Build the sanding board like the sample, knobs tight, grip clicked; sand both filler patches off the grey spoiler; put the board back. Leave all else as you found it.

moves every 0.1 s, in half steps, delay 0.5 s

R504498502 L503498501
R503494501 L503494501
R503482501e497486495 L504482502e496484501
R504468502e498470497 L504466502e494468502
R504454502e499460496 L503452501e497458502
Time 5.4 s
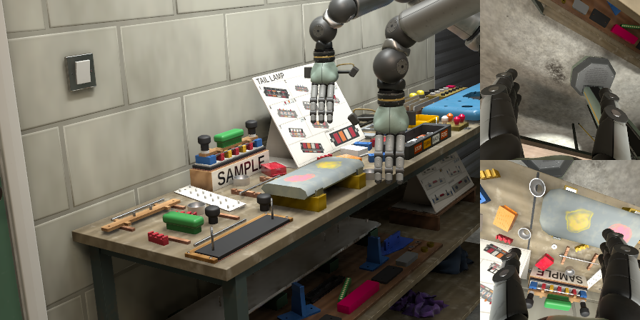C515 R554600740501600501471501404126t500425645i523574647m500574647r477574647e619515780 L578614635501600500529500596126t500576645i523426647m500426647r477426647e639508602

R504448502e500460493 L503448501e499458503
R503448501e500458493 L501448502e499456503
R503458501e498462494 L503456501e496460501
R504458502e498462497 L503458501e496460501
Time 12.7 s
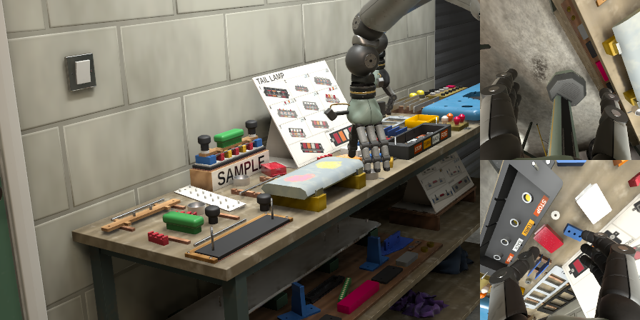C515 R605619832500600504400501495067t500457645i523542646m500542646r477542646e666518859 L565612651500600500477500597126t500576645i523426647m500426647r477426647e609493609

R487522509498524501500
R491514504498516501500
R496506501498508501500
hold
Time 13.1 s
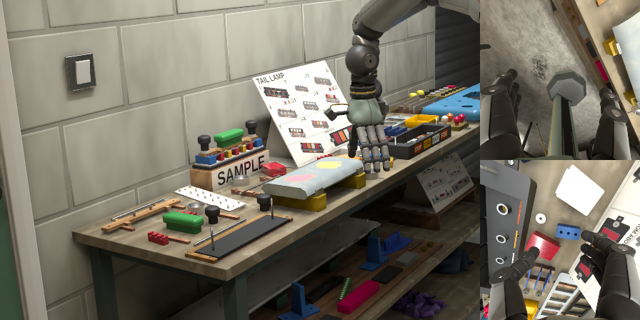C515 R599628836500600501404500527067t500457645i523542646m500542646r477542646e661525859 L565612651500600500477500597126t500576645i523426647m500426647r477426647e609493609

hold
hold
hold
hold
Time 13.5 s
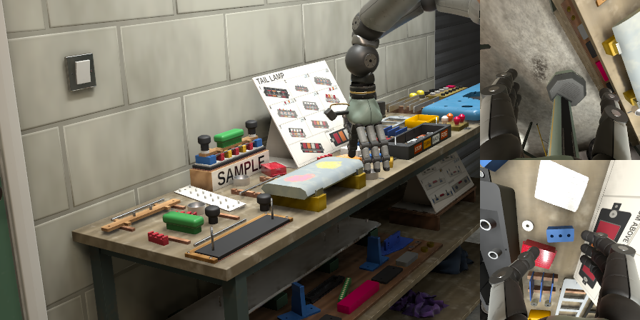C515 R596633837500600500409500542067t500457645i523542646m500542646r477542646e659527858 L565612651500600500477500597126t500576645i523426647m500426647r477426647e609493609

hold
R501516497
R498536494503502501500e487530499
R498544494
R499542496t500502500i500498500m500498500r500498500
R501534497t500505500i500495500m500495500r500495500
R504524499t500509500i500491500m500491500r500491500
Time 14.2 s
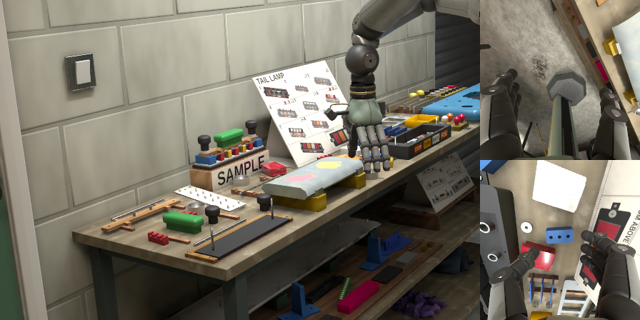C515 R595633837500600500409500543067t500457645i523542646m500542646r477542646e659527858 L565612651500600500477500597126t500576645i523426647m500426647r477426647e609493609

R503512501t500511500i500489500m500489500r500489500
Rt500508500i500493500m500493500r500493500
Rt500504500i500500499m500499500r500500499
Rt500509498i500499499m500495499r500499499
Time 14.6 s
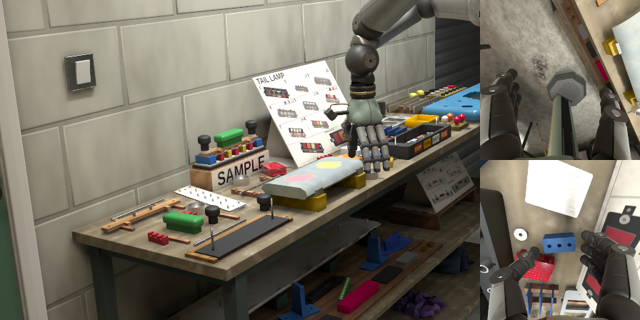C515 R595642836500600501410500543067t500457645i523541646m500541646r477541646e656533858 L565612651500600500477500597126t500576645i523426647m500426647r477426647e609493609

Rt500515496i500496499m500491498r500496499
Rt500514497
Rt500515497i500493500m500485498r500493500
Rm500482498
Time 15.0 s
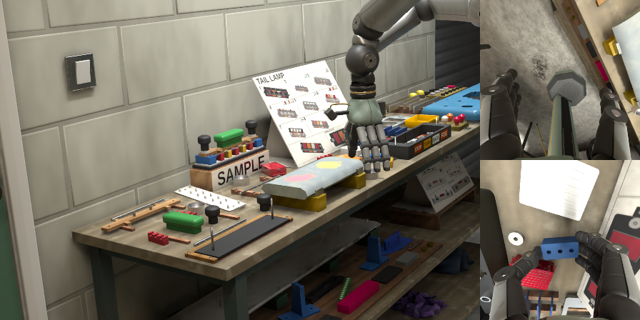C515 R595645836500600501410499543054t500464645i523531646m500536647r477531646e655535858 L565612651500600500477500597126t500576645i523426647m500426647r477426647e609493609

R502496499i500495499m500481497r500495499
R502486499t500513497i500496499m500479497
R502472499t500514497
R502456499
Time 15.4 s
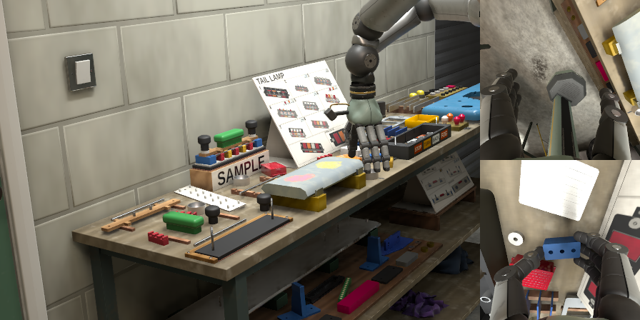C515 R595645836500600501410499543053t500468644i523529646m500538646r477529645e655535858 L565612651500600500477500597126t500576645i523426647m500426647r477426647e609493609

R502440499
R502430499
R503430498e510466501
R502442499
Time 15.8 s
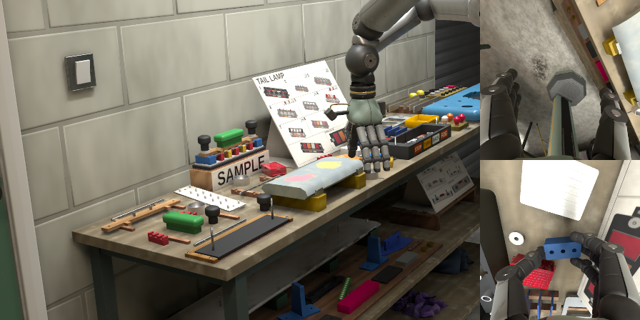C515 R595644836500600501410500543052t500469644i523524645m500539647r477523645e656535858 L565612651500600500477500597126t500576645i523426647m500426647r477426647e609493609

R502458499
R502478499
hold
hold
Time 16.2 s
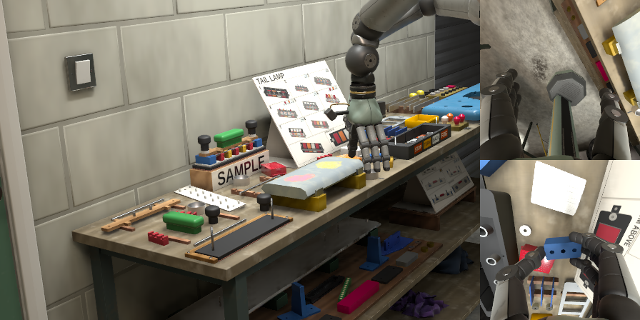C515 R595633836500600501410499543052t500469644i523523645m500539647r477523645e659530859 L565612651500600500477500597126t500576645i523426647m500426647r477426647e609493609

hold
B501504498
B503511495
B506519492
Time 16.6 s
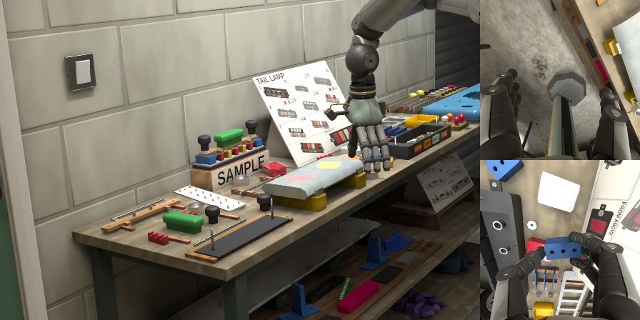C515 R595624836500600501410499543052t500469644i523523645m500539647r477523645e660526859 L565612651500600500477500597126t500576645i523426647m500426647r477426647e609493609

B508527489
B510535486
B512542484
R501496497500500500500 B514547481
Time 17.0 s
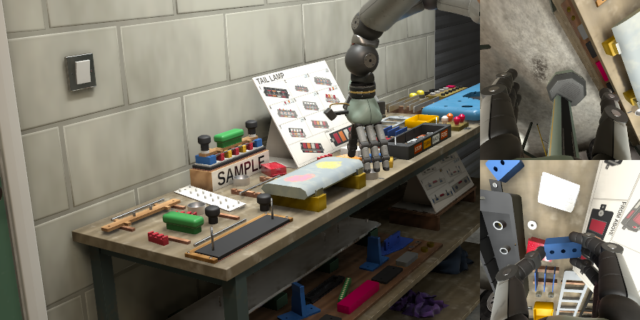C515 R595624836500600500410500544052t500469644i523523645m500539647r477523645e660526858 L565611651500600500477500597126t500576645i523426647m500426647r477426647e608493609

B516553478
B518558476
B519562475
B520564474
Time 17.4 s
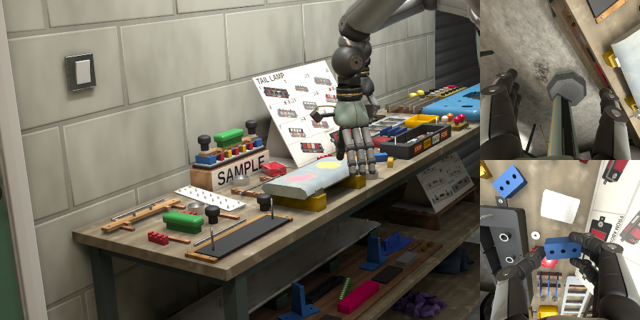C515 R591624826500600501412500547052t500469644i523523645m500539647r477523645e657526846 L553612643500600500481500598126t500576645i523426647m500426647r477426647e594493599

B521567472
B521567472
B521568472
B520567473
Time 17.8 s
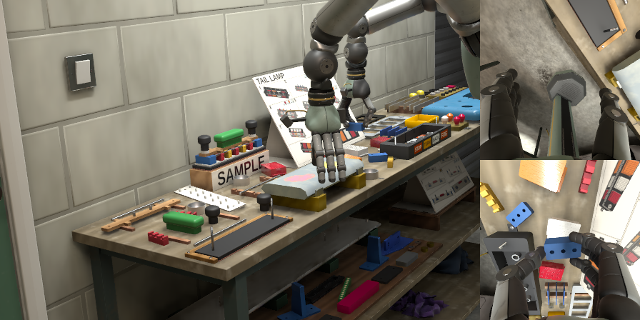C515 R586624814500600500415500553052t500469644i523523645m500539647r477523645e654526832 L536611633500600500487500599126t500576645i523426647m500426647r477426647e578493589

B520566473
B519563474
B518559475
B517555477
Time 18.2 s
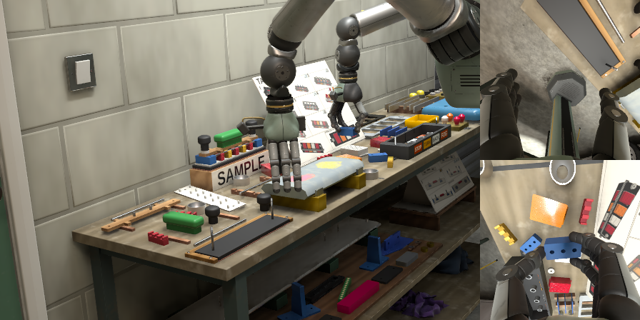C515 R577624797500600500420500560052t500469644i523523645m500539647r477523645e646526810 L512612621500600500496500600126t500576645i523426647m500426647r477426647e551493574

B515549480
B513544482
B511537485
B509531487
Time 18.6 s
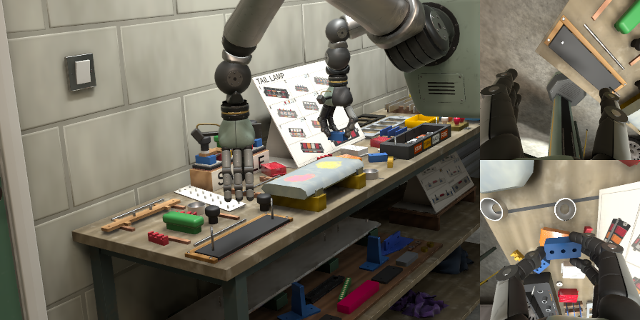C515 R567624782500600501425500566052t500469644i523523645m500539647r477523645e637526789 L488612611500600500504500600126t500576645i523426647m500426647r477426647e523493562

B507523490
B505515494
B502507498
hold
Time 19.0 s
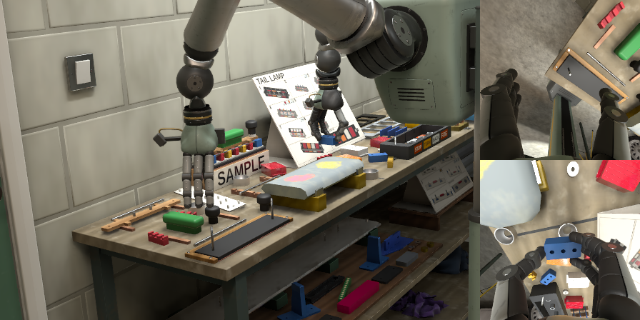C515 R558624771500600501429500570052t500469644i523523645m500539647r477523645e629526773 L470612606500600500510500600126t500576645i523426647m500426647r477426647e501493553

hold
hold
hold
Rt500512497m500478496
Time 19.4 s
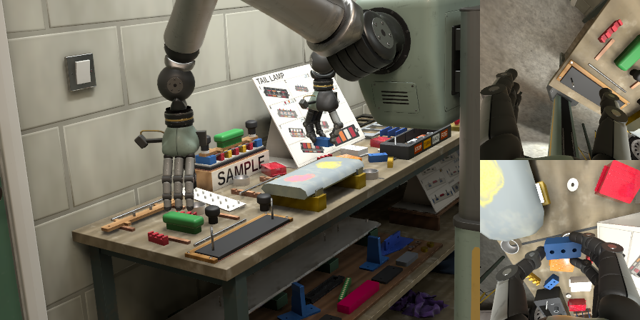C515 R555624767500600501431500572052t500469644i523523645m500539647r477523645e625526766 L462612604500600500512500599126t500576645i523426647m500426647r477426647e489493550

hold
hold
hold
hold
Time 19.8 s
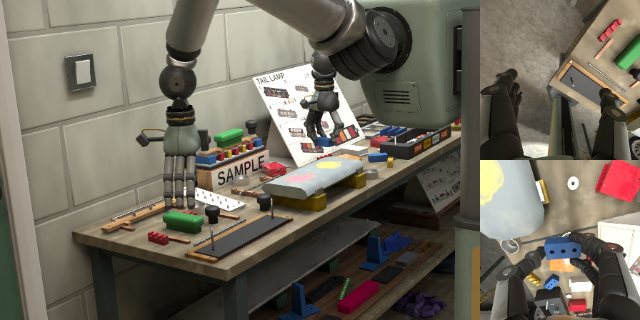C515 R555624767500600500431500572052t500469644i523523645m500539647r477523645e624526766 L463612604500600500512500599126t500576645i523426647m500426647r477426647e489493550

Li500497499r500497499
Li500489495r500489495
Li500480489r500482491
Li500481489r500481489
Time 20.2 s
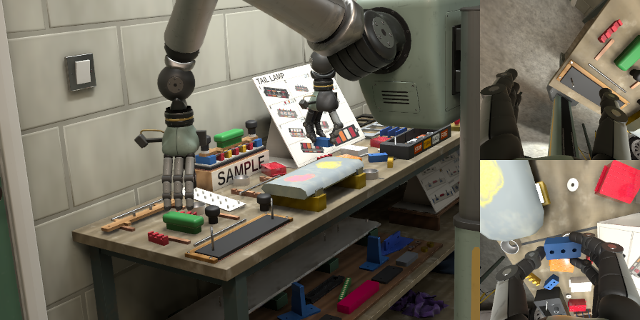C515 R555624767500600500431500572052t500469644i523523645m500539647r477523645e624526766 L463612604500600500512500599126t500576645i523426647m500426647r477426647e489493550

Li500484489r500485490
Li500488491r500489492
Lr500492493
hold
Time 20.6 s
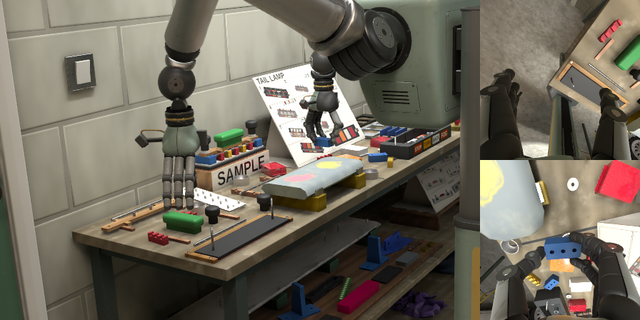C515 R555624767500600500431500572052t500469644i523523645m500539647r477523645e624526766 L463612604500600500512500599126t500576645i523420644m500426647r477420644e489493550

hold
Le493516493
Le489536479
L502500499e486550471
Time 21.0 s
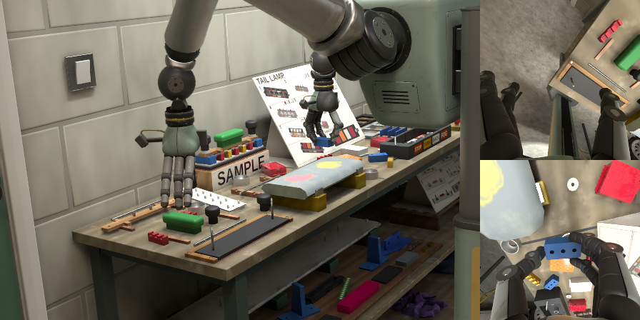C515 R555624767500600500431500572052t500469644i523523645m500539647r477523645e624526766 L463612604500600500512500599126t500576645i523398630m500426647r477400632e489493550

L500500500e485552474
Le486550478
Le488548482
L504502495500496500500t500497500m500504500
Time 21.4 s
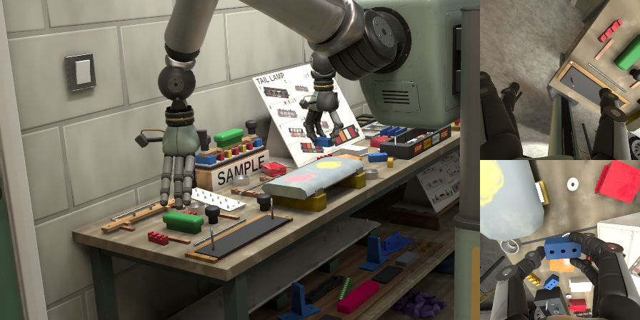C515 R555624767500600500431500572052t500469644i523523645m500539647r477523645e624526766 L463612604500600500512500599126t500576645i523397629m500426647r477398629e488496547

L506508487500490500500t500493500m500507500
L506514480500482500500t500490500m500510500
L506522470500472500500t500489500m500510500
L508526461501464502500t500490500m500510500
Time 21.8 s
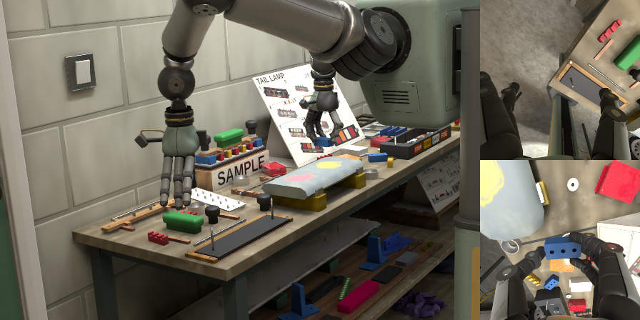C515 R555624767500600500431500572052t500469644i523523645m500539647r477523645e624526766 L462612604500600500512500599126t500576645i523397629m500426647r477398629e486505542

L509528458501462502500t500492500m500511500
L507530460500464500500t500494500m500511500
L507530460500464500500t500494499m500511500e514532474
L510528460500462500500t500494499m500511498e517528475
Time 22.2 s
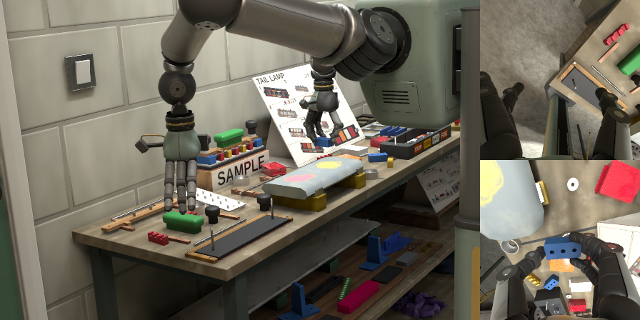C515 R555624767500600500431500572052t500469644i523523645m500539647r477523645e624526766 L463614601501600500502500600115t500568645i523397629m500435647r477398629e486511539

L510528460500462500500t500493499m500511493e521528470
L509528458498464501500t500492499m500511489e520530472
L507526460498466501500t500491500m500511487e520512475
L508526461500466500500t500491497m500510490e516486487
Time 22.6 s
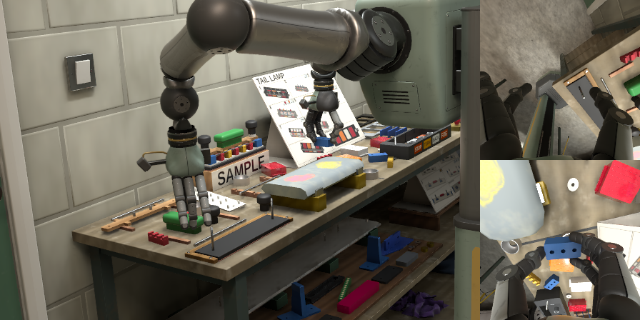C515 R555624767500600500431500572052t500469644i523523645m500539647r477523645e624526766 L465621592500600500475500597093t500558646i523397629m500448647r477398629e490520530

L511526462500464500500t500491493m500510494e513472494
L512526478500464500500t500491490m500503497
L509516513500466500500t500491487m500503499
L506508534500468500500t500490490m500503500
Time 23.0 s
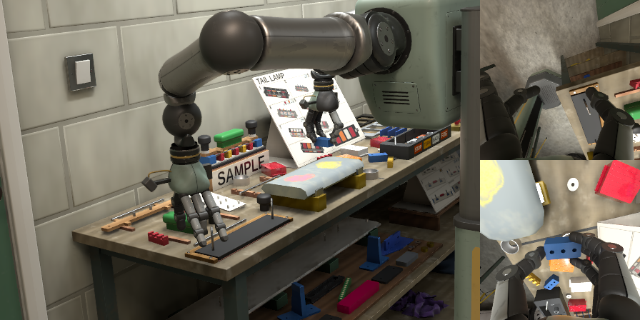C515 R555624767500600500431500572052t500469644i523523645m500539647r477523645e624526766 L466628584500600500449500586071t500551645i523397629m500463639r477398629e494528523

Re496500501 L504502528500478500500t500491493e494614499
L504500517500488500500t500492497e496570505
L504496517500494500500t500501503i500501501m500505498r500501501e490538511
L503496519500496500500t500503503i500501500m500501500r500499500e483524518
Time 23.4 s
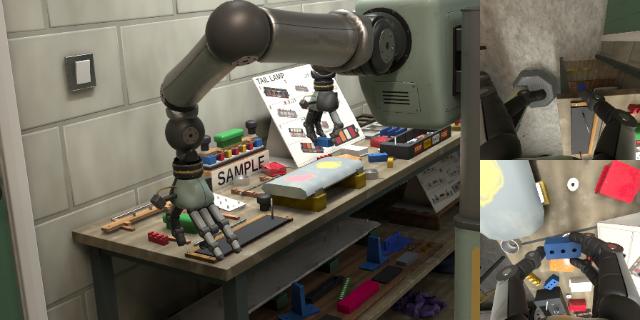C515 R555624767500600500431500572052t500469644i523523645m500539647r477523645e624526766 L468633579500600500429500570050t500539638i523397629m500472630r477398629e497524521

L503498519498496501500t500497500e482518519
L500498519500494500500i500499499e483512518
L502498518500494500500i500496496e485508514
L502496518500494500500i500496496e483506518
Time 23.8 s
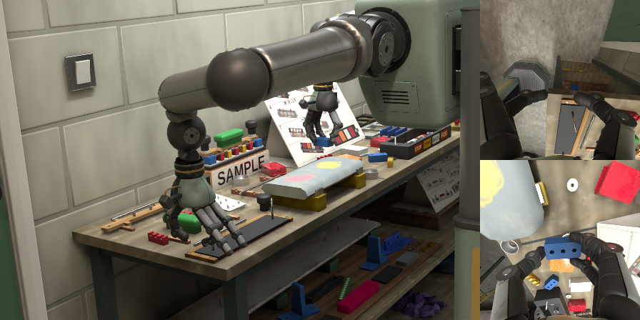C515 R555624767500600500431500572052t500469644i523523645m500539647r477523645e624526766 L468634585501600500419500559036t500529628i523397629m500475631r477398629e496542521

L503496519500494500500i500496496e482502519
L503498519502494499500i500498498e485502517
L501498521502494499500e483500518
L504498536499490498500e471502533
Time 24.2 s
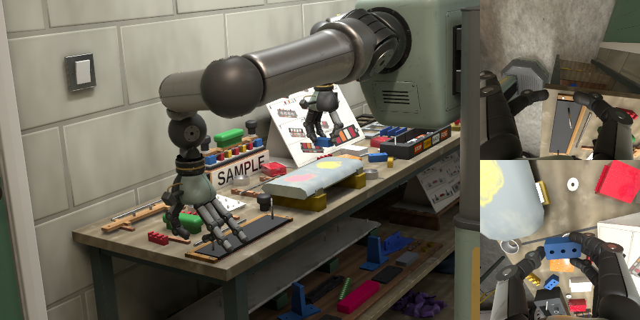C515 R555624767500600500431500572052t500469644i523523645m500539647r477523645e624526766 L468634590501600500417501556034t500528629i523401632m500476630r477397629e493545524

L502494554499484498500e461500547
L502494561499482498500e458498556
L500492574500478500500e454494568
L503492592499474498500e449498586
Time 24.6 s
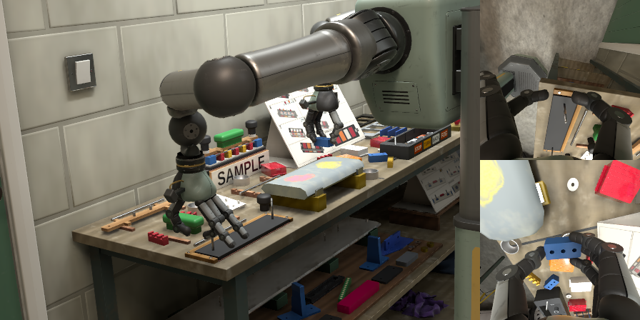C515 R555624767500600500431500572052t500469644i523523645m500539647r477523645e624526766 L468634594501600500415501553033t500526629i523401632m500476630r477397629e490545527

L502490602499472498500e449494598
L502490606499470498500e455496603
L501490607501468497500e465496600
L501492604501468497500e471496602
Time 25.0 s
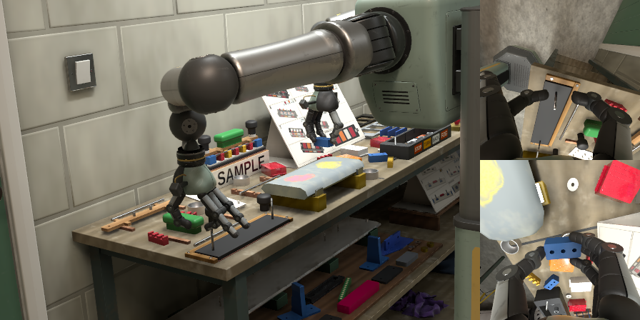C515 R555624767500600500431500572052t500469644i523523645m500539647r477523645e624526766 L468633606502600499409502542033t500526629i523401632m500476630r477397629e484545535

L501490604502470499500e476494606
L501490604500470500500
L502490606502470499500e491488604
L502492606501470497500e497470609
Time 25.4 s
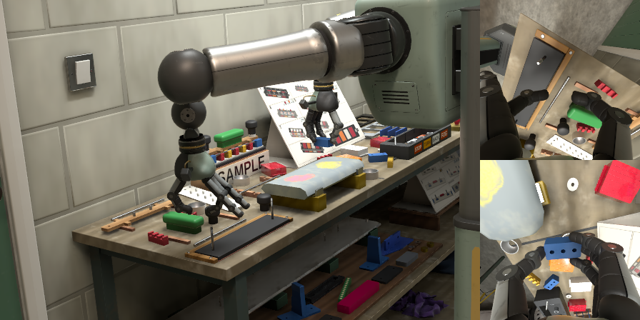C515 R555624767500600500431500572052t500469644i523523645m500539647r477523645e624526766 L468631628503600499402504522033t500526629i523401632m500476630r477397629e473544555

L500492605501470497500e506456611
L500490603502470499500e514456606
L500488603502470499500e523458609
L501490604502470499500e531462609
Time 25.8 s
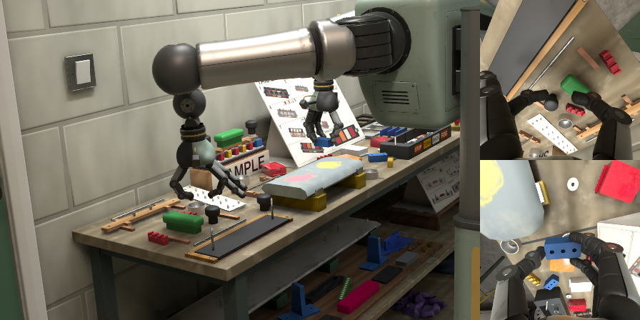C515 R555624767500600500431500572052t500469644i523523645m500539647r477523645e624526766 L468630651505600500400505498033t500526629i523401632m500476630r477397629e468543577

L500492603502470499500e536480603
L499494604502470499500
Rt500512498 L499498601502470499500
L500506598503470501500i500497498
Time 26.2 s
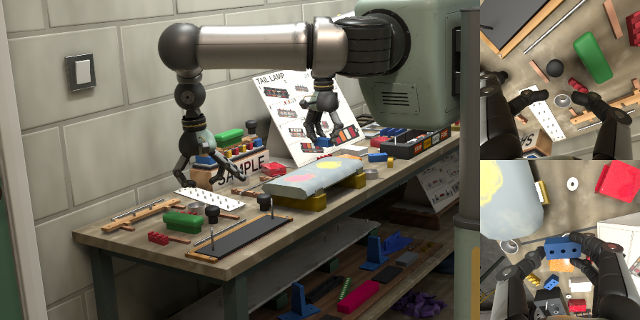C515 R555624767500600500431500572052t500469644i523523645m500539647r477523645e625526766 L468628675506600501403506476033t500526629i523401632m500476630r477397629e469535600

L500518584503474501500
L499528565503480501500i500496496
L497534543503488501500i500498498
Rt500513497i500499500m500478495r500498500 L499534520503494501500
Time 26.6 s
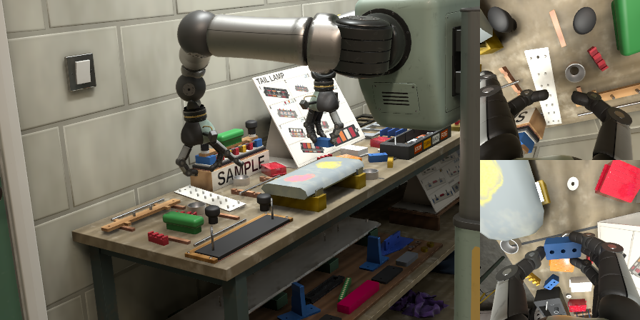C515 R555624767500600500431500572052t500469644i523523645m500539647r477523645e625526766 L468627701507600503413508452033t500526629i523401632m500476630r477397629e479531629

L501524504
L501510497
hold
hold
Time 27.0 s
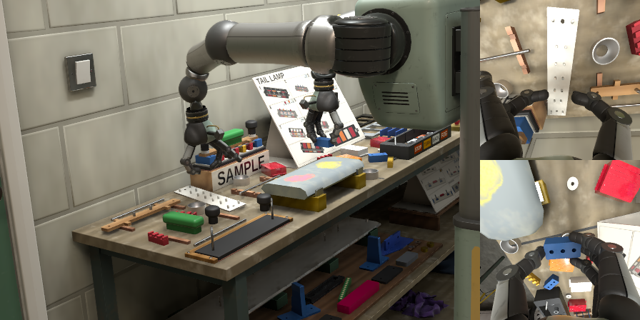C515 R555624767500600500431500572052t500469645i523522645m500539647r477523645e625526766 L468633716507600505421509439032t500526629i523398630m500476630r477397629e492539646

hold
hold
hold
L502498492
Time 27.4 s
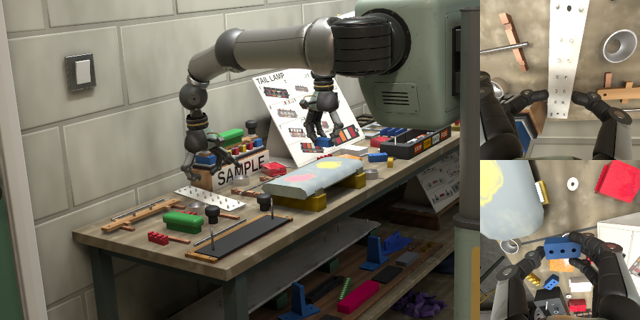C515 R555624767500600500431500572052t500468645i523522645m500538647r477521644e625526766 L467637718507600506422509438032t500526629i523398629m500476630r477397629e494542648

L502498489
L502498492500498500500
hold
hold
hold
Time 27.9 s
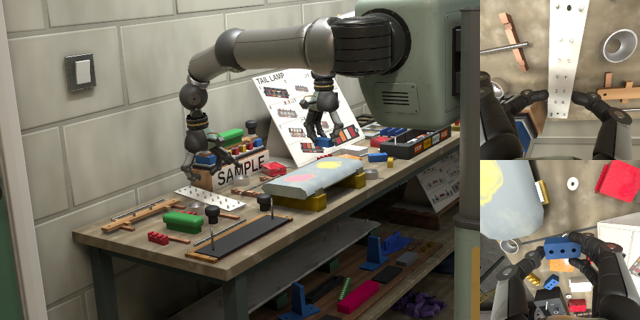C515 R555624767500600500431500572052t500468645i523522645m500538647r477521644e625526766 L467637718507600506422509438032t500526629i523398629m500476630r477397629e494542648

hold
hold
L506518494504502495500
L507536496508504490500
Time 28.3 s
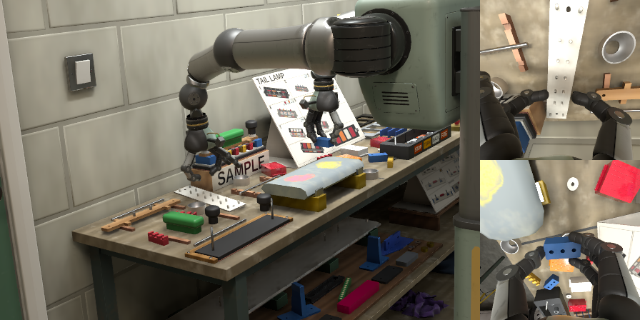C515 R555624767500600500431500572052t500468645i523522645m500538647r477521644e625526766 L467637717507600506422509438032t500526629i523398629m500476630r477397629e494542648

L506546494508504490500
L504544495506502494500
L505538497
L505526497500500500500
L503512493
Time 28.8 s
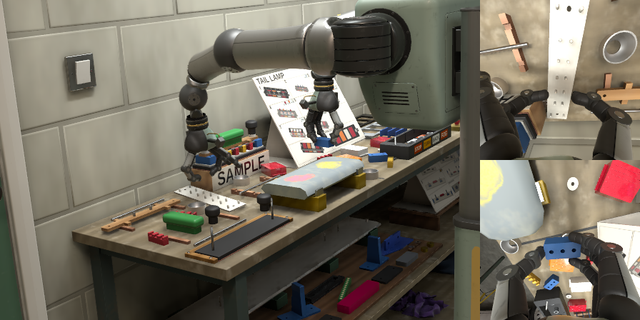C515 R555624767500600500431500572052t500468645i523522645m500538647r477521644e625526766 L468638717508599507422510438032t500526629i523398629m500476630r477397629e494543647

L503502493
hold
hold
hold
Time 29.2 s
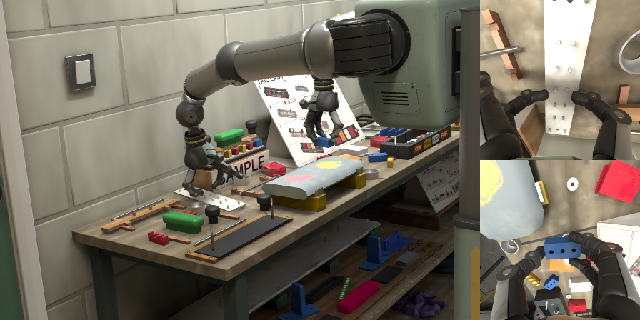C515 R555624767500600500431500572052t500468645i523522645m500538647r477521644e625526766 L468648718514599510422517440032t500526629i523398629m500476630r477397629e495550648

L504502495
L504504495
L503506493
L503504493
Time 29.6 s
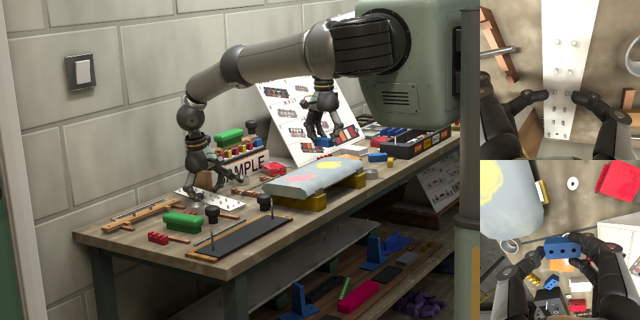C515 R555624767500600500431500572052t500468645i523522645m500538647r477521644e625526766 L468650718513599510422517440032t500526629i523398629m500476630r477397629e496552649

L503496493
Lt500501501
hold
hold
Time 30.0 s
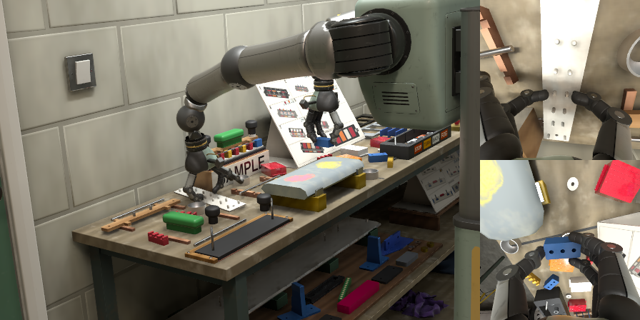C515 R555624767500600500431500572052t500468645i523522645m500538647r477521644e625526766 L469650718513599510422517440032t500526629i523398629m500476630r477397629e497552650

hold
hold
hold
L503500493t500496500m500504500
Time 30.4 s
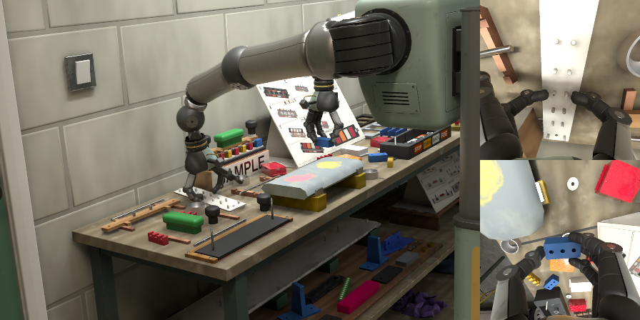C515 R555624767500600500431500572052t500468645i523522645m500538647r477521644e625526766 L468650718513599510422516440032t500526628i523398629m500476630r477397629e497553650

Lt500493500m500507500
Lt500490500m500510500
L506500494500502500500t500499500m500502499r500501501
Lt500500499i500504504m500503497r500504503
Lt500499498i500506505m500507495r500506505
L503500493502498499500i500506505m500506496r500506505
L503498493t500495499i500506505m500507498r500506505
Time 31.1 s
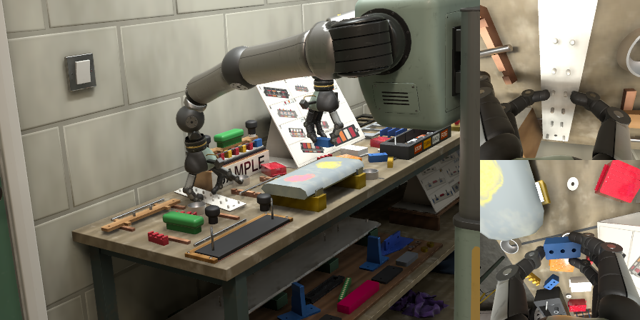C515 R555624767500600500431500572052t500468645i523522645m500538647r477521644e625526766 L468651718513599510422517440027t500523629i523398629m500479631r477397629e498553650

L503498493500500500500i500506505r500506505
L503498493t500498500i500507505m500503500r500507505
Li500502501r500504502
Li500499499r500500499
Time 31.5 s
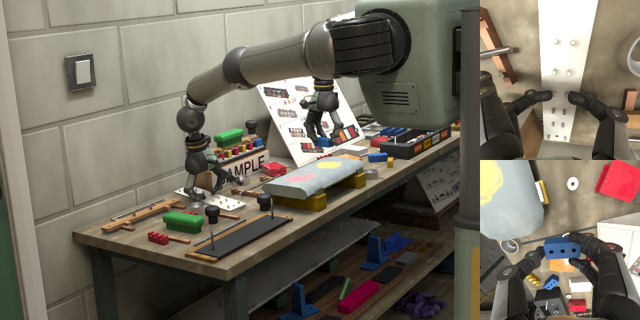C515 R555624767500600500431500572052t500468645i523522645m500538647r477521644e625526766 L468651718513599510421516440021t500521628i523400632m500482629r477401632e498553650

Li500499499r500501500
Lt500497499i500502501m500505499r500502501
hold
Li500503502
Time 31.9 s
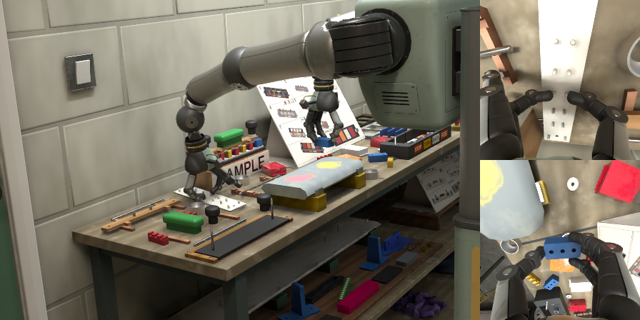C515 R555624767500600500431500572052t500468645i523522645m500538647r477521644e625526766 L468651718514599510422517440020t500520628i523407638m500482629r477407637e498553650

L503498493t500496499i500504502m500506498r500503502
L503490493i500505503m500507498r500504503
L503480493t500495498i500505503r500505503
L503470491
L504460488500502500500t500494498i500503502m500507497r500503502
L505452475500508500500t500494497i500503501m500509496r500503501
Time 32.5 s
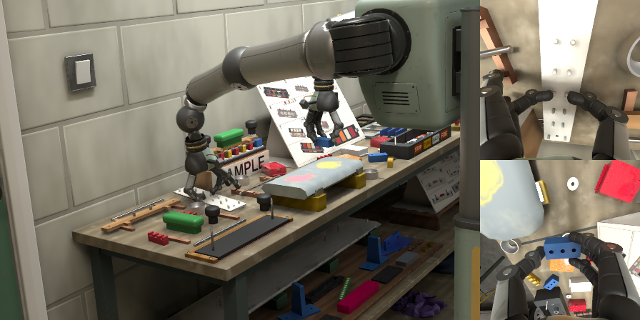C515 R555624767500600500431500572052t500468645i523522645m500538647r477521644e625526766 L468651718514599510422517440020t500520628i523410639m500482630r477411639e498553650

L506448458500516500500t500493497i500503501r500504502
L503452436500524500500i500503501m500510495
L505462420498532501500i500503501r500503501
L508472414499536503500
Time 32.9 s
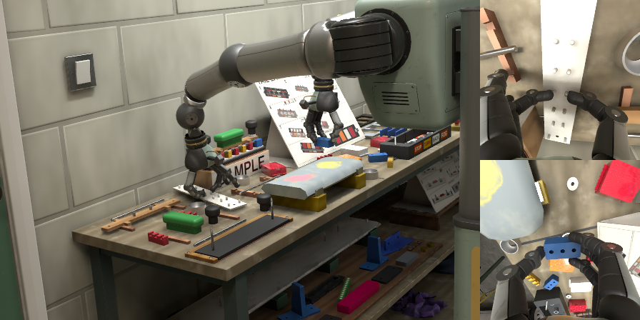C515 R555624767500600500431500572052t500468645i523522645m500538647r477521644e625526766 L468648717513599510422517440019t500520629i523415642m500483631r477416642e495550648

L509478411499538503500
L509484411498538501500
L507486412497538502500
L507488412497538502500
